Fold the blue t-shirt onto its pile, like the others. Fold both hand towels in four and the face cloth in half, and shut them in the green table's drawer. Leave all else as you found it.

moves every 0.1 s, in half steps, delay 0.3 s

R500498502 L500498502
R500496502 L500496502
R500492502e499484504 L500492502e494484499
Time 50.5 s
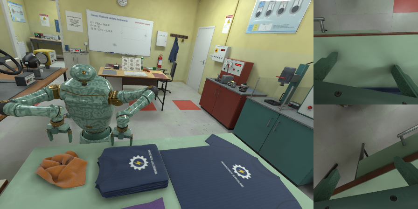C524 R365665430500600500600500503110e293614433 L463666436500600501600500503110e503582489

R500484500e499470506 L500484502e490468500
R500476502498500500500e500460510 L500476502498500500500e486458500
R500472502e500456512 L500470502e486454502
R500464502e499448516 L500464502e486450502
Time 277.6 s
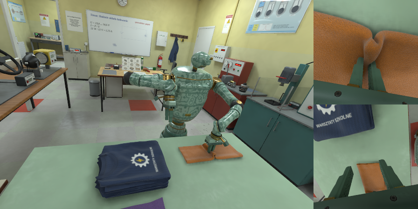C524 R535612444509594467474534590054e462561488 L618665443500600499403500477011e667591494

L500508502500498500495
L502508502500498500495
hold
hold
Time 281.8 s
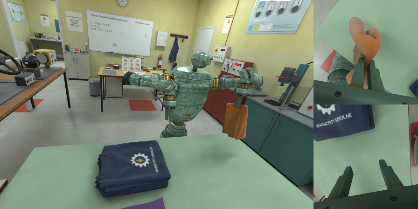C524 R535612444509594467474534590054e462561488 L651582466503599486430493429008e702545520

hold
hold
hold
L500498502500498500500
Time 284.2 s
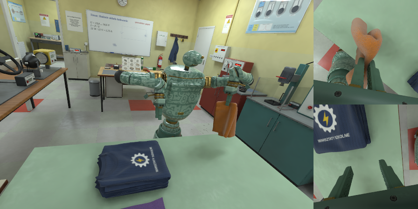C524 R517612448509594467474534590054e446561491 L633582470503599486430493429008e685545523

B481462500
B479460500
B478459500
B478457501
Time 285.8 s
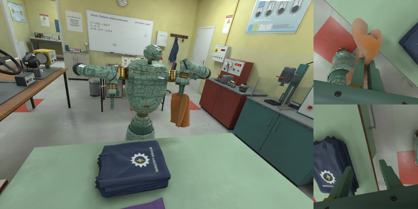C524 R436612464509594467474534590054e366561507 L552582486504599487430493429008e606545539

B475453500
B476453500
B476454500
B477456500
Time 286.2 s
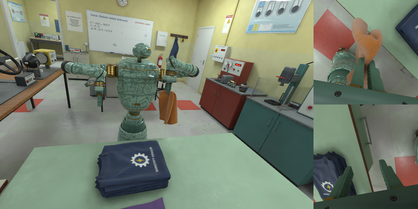C524 R413612468509594467474534590054e343561511 L529582491504599487430493429008e583545543

B478457500
B479459500
B480461500
B480462500
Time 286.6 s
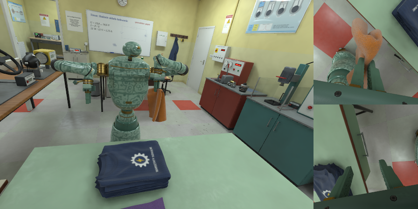C524 R392612472509594467474534590054e322561516 L508582495504599486430493429008e561545548

B481464501
B483467501
B484469500
B485471500
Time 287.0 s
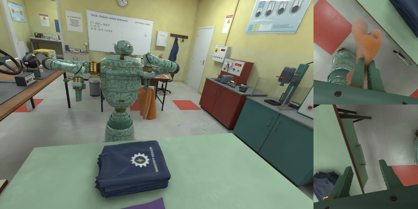C524 R374612476509594467474534590054e303561519 L490582498504599487430493429008e543545551

B487474500
B488477500
B489479500
B491482500
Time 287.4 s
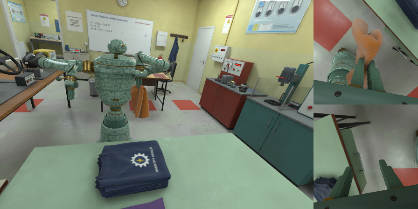C524 R359612479509594467474534590054e289561522 L475582501504599486431493428008e528545554

B492485500
B493488500
B495490500
B497494500
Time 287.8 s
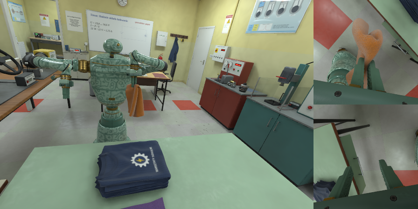C524 R350612481509594467474534590054e279561524 L466582503504599486431493428008e518545556

B499497500
L502500500
hold
hold
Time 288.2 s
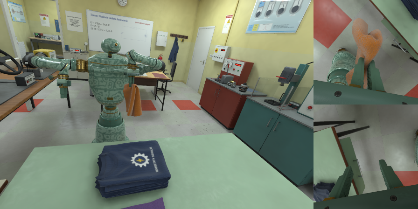C524 R346612481510594467474534590054e274561525 L462582504504599486431493428008e513545557

hold
R500502500 L500500500
R502512500e501528494 L500512500e503512496
R502530500e500562490 L500530498e505528493
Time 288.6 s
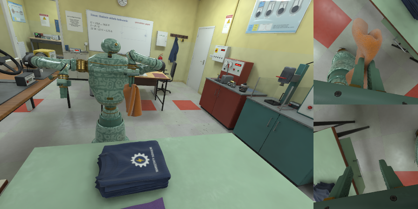C524 R346612481509594467474534590054e274561525 L462582504504599486431493428008e513545557

R500548500502500500500e500582488 L500546498502498500500e508544489
R500554498e500582490 L500552498e508552487
R500552500e499572492 L500550500e510550490
R500546502e499566494 L502546502e510546491
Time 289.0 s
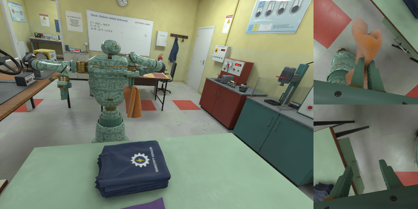C524 R346617481509594467474534590054e274567524 L462587503504599487431493428008e514548556

R500536502e499558494 L499536504e510538491
R500526502e499550494 L499524504e507530493
R499510504e499540494 L499508504498500500500e505520495
Re501524496 L499498504
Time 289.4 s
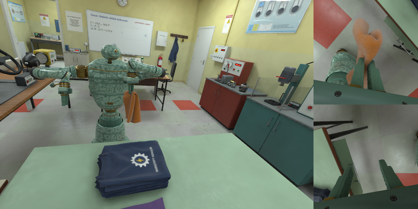C524 R346627481509594468474533590054e274583522 L462597503504599487431493428008e516559554

hold
Re498500500 Le500500500
R500502500500500498500
hold
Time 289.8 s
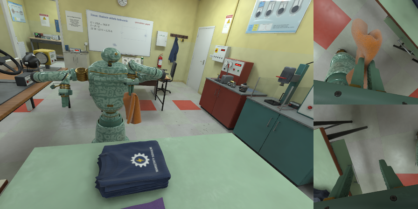C524 R346629481509594468474534590054e274592520 L462599504504599486430493429008e517563553

hold
R504502503500498500500
R511506504500492498500
R521510506501484496500
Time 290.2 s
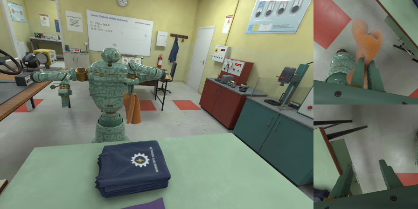C524 R346630481510594468474534590054e274592521 L462599504504599487430493429008e517563553

R531512509503478494500
R540516513504474490500
R550518517504468487500
R559520522505462483500
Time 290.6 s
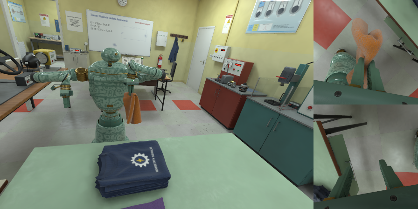C524 R349631482514594469468534588054e274592520 L462599504504599486430493429008e517563553

R568520528504460478500e508510491
R577518536505458472500e508510491
R584514543503456468500e508516491
R587508547504454462500e510522491
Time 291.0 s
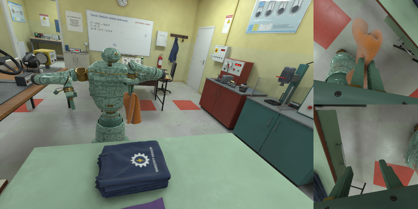C524 R361635486530593478450535579054e276595518 L462599504504599486430493429008e517563553

R592500552503456456500e510524491
R594490555505462450500e512526492
R592480554504466444500e511528494
R589468552502474440500e511532496
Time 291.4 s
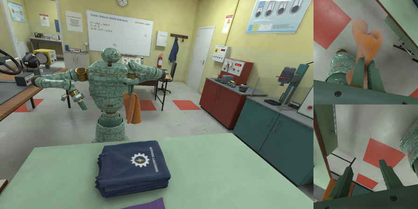C524 R379638495556583494437546562054e278599516 L462599504504599486430493429008e517563553

R582460542503482438500e513534496
R573452533503492438500e515534496
R564448517503504438500e514536498
R555450501502514440500e516540499
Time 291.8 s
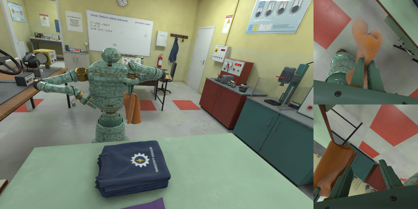C524 R398633506583554511448569550054e281605514 L462599504504599486430493429008e517563553

R542456483502524443500e518540501
R528466466503534450500e517542505
R516480452503544460500e519544507
R506496442501550470500
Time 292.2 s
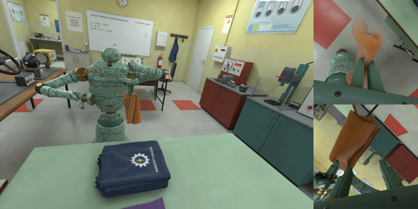C524 R411623508599514508484583553054e285612513 L462599504504599486430493429008e517563553

R493520434503556482500
R483536434504558490500
R472554438504560503500
R465568445504560513500
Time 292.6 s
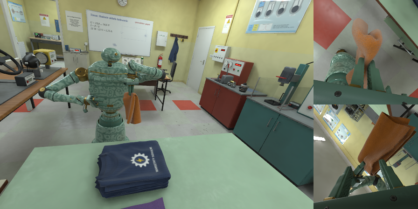C524 R414620497597488477523582552054e289621514 L462599504504599486430493429008e517563553

R461580457504556523500e520538514
R457586468505552531500e520532512
R453588480506546536500e518532513
R451584492507540540500e518532515
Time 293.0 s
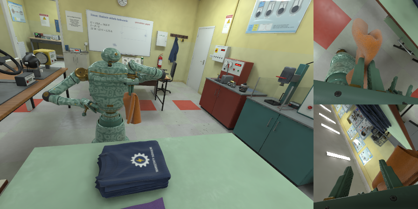C524 R407634484577494436539583539054e293631517 L462599504504599486430493429008e517563553

R451582502507536544500e516530515
R454574508507530544500e516526515
R457566515507524542500e513524517
R462558518507518540500e512522514
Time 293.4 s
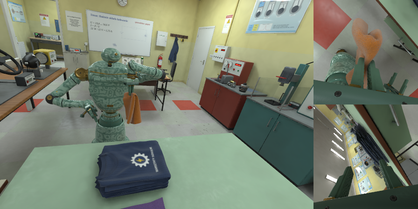C524 R398650481556513418527590533054e295635519 L462599504504599486430493429008e517563553

R466548519506514536500e512518512
R470538519505510531500e510516512
R477530516504508525500e509512510
R483522513503506519500e507510507
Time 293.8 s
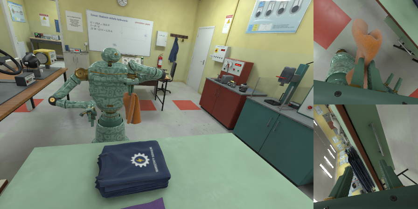C524 R390663484537531412505594535054e298640522 L462599504504599486430493429008e517563553

R488514510504504513500
R493506505503502509500
R498502502
hold
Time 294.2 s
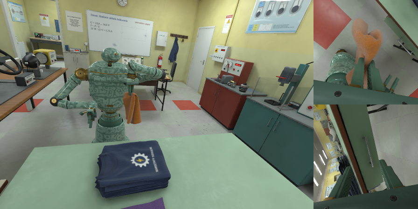C524 R385669487527538411491592537054e300642524 L462599504504599486430493429008e517563553

hold
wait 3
R512504490
R526510478500500500497
R539516462
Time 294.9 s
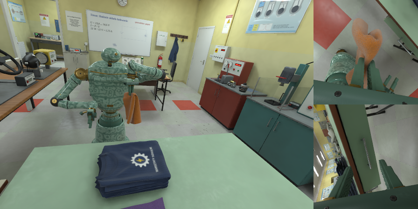C524 R385670488525539412489592538054e300643525 L462599504504599486430493429008e517563553

R547522453500500500496
R550524448e550506468
R548526445500500500497e548500468
R542526442e544496469
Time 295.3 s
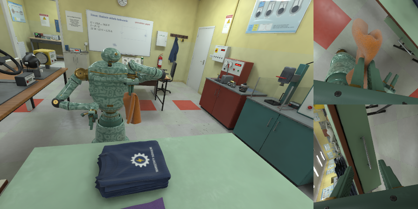C524 R389672483525539412489592538051e305645523 L462599504504599486430493429008e517563553

R536526441
R533526441
R529526438
R525528435
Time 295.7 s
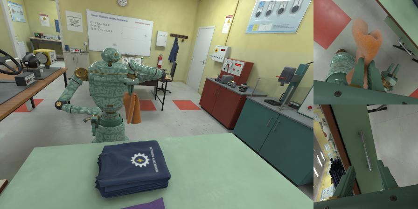C524 R399678471524539411489592537044e315645516 L462599504504599486430493429008e516563553

R521528437500498498497
R513522447500498498497e526486476
R507516461
R503508480502500500500
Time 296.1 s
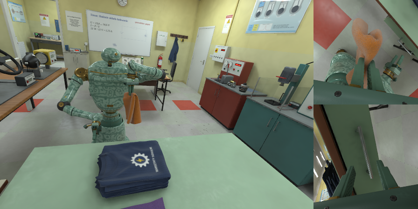C524 R406684458524539411489592537044e323644512 L462599504504599486430493429008e517563553

hold
hold
hold
hold
